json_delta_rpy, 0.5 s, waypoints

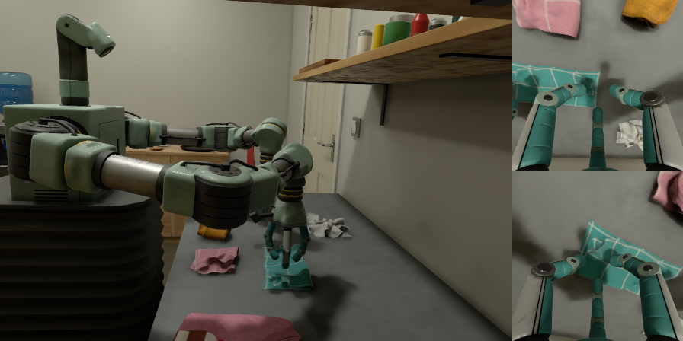R 545 -115 67, -1 0 -100, 18 98 0, 41, tips 0 -29 147, 24 14 147, -25 14 147. L 523 86 112, 0 0 -100, -52 86 0, 40, tips 0 28 146, 24 -14 147, -24 -14 147. Base. Camera 386 -898 443, 10 98 -20, 100 -9 4

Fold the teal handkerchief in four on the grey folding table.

{"right": {"position": {"x": 3.3, "y": 1.6, "z": 0.3}, "rotation": {"roll": -0.2, "pitch": -0.2, "yaw": 4.3}, "thumb": {"thumb_x": 0.0, "thumb_y": 0.2, "thumb_z": 0.0}, "index": {"index_x": 0.2, "index_y": -0.1, "index_z": 0.3}, "middle": {"middle_x": 0.0, "middle_y": -0.1, "middle_z": 0.1}}, "left": {"position": {"x": -4.0, "y": 4.0, "z": 1.9}, "rotation": {"roll": 0.0, "pitch": 0.1, "yaw": -1.5}, "thumb": {"thumb_x": 0.0, "thumb_y": -0.1, "thumb_z": -0.4}, "index": {"index_x": 0.3, "index_y": -0.4, "index_z": -0.8}, "middle": {"middle_x": -0.6, "middle_y": -0.3, "middle_z": -0.7}}, "base": {"forward": -0.1, "left": 0.2, "turn_left": 0.0}}
